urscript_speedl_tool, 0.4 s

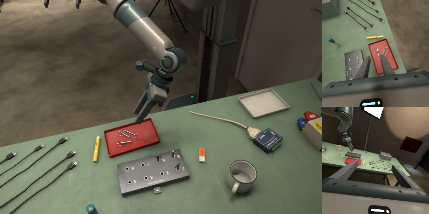R -483 389 1096, 10 22 -97, -98 -13 -13, 128. L -114 613 572, -52 85 -9, -15 2 99, 38. Camera 786, -3 71 71, 100 5 0

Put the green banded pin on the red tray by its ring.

speedl(in_tool([0.000, 0.000, 0.000, 0.00, 0.00, 0.00]), a=5) # right
rq_move(0) # right
speedl(in_tool([-0.020, -0.049, -0.012, 0.35, 0.00, -0.58]), a=5) # left
rq_move(178) # left
